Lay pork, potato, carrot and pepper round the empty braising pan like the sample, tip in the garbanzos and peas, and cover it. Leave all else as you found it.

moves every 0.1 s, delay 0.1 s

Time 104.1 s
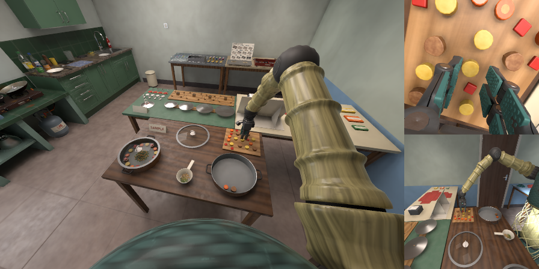C545 R583684437500600500516500599038e572537358

R499509499e497507503
R498518498e497513505
R498520498e499515505
R499517500e500513504
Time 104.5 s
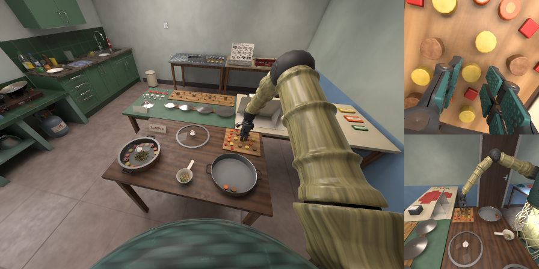C545 R582690437500600500516500599038e572540359

R500510500e500508502
Re501503501
hold
R500499499500500500488
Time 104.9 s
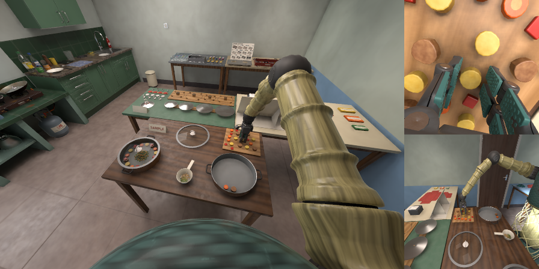C545 R582693437500600500516500599038e571544360

hold
hold
hold
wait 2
R499485499
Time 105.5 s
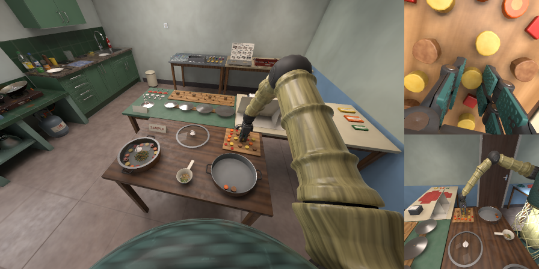C545 R582693437500600500516500599028e572544360

R498472498
R494465491500502500500
R489470480499505501500
R482480468498508501500e486468489
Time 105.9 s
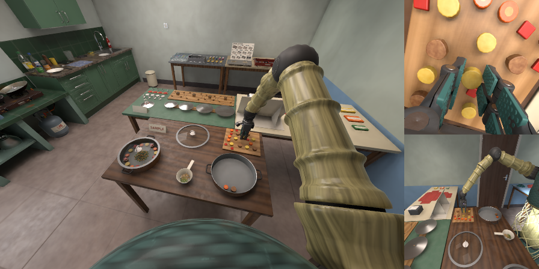C545 R581684435500600500517500599028e571535357

R476492458497511501500e481472490
R472498454497512501500e481476490
R472499453497512502500e483478490
R473499452497512502500
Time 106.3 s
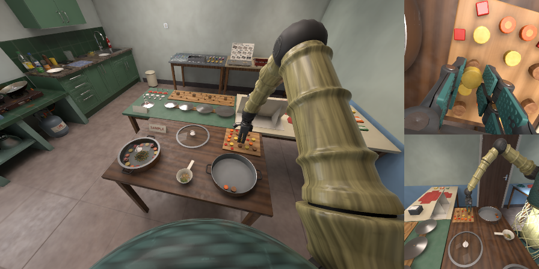C545 R572679418498600497532503595028e564522352

R473500453497512502500
R472500453497511502500
R473499453497511502500
R473499453497512501500
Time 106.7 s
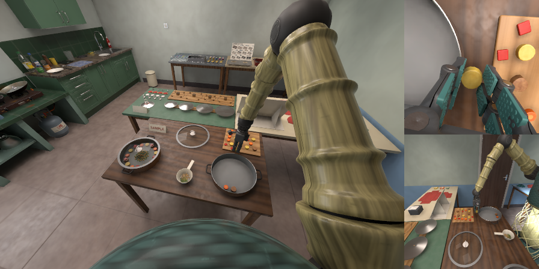C545 R560679397494600495548507588028e558513347

R473500453497512501500
R472500453497512502500
R473499453497512502500e493489492
R473499453497511502500e493491493
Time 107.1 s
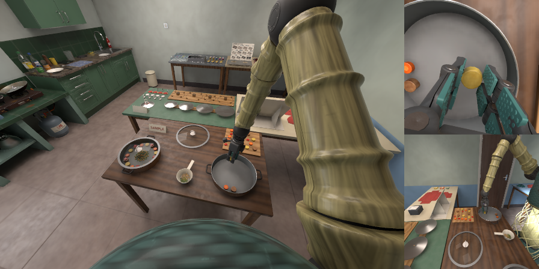C545 R548679377491599493563511577028e554507343

R473501454497511502500e497494495
R475507457497510502500e501502501
R478516463498509502500
R484527475498506501500
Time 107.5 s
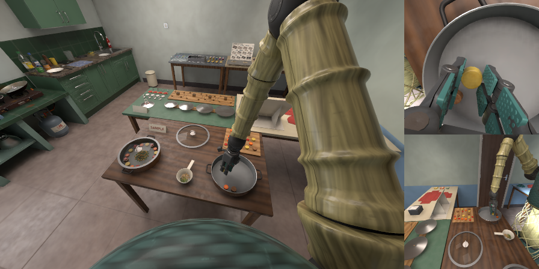C545 R537680357487599491574516565028e552505342

R490535486499503501500
R493531494
R496521497
R498510498500500500500
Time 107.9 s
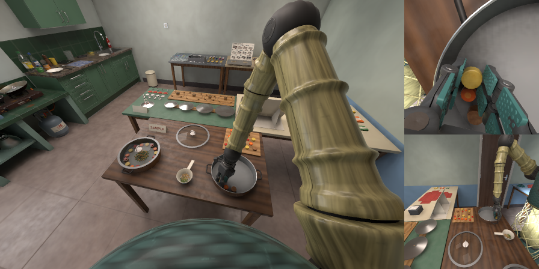C545 R531693348486598490578517560028e554517349

hold
hold
hold
R500500500500500500506
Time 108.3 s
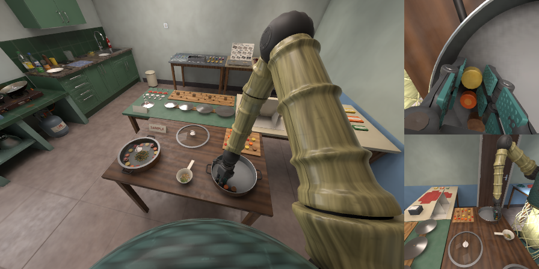C545 R531696348486598490578517560028e555520351

hold
hold
hold
R500497500
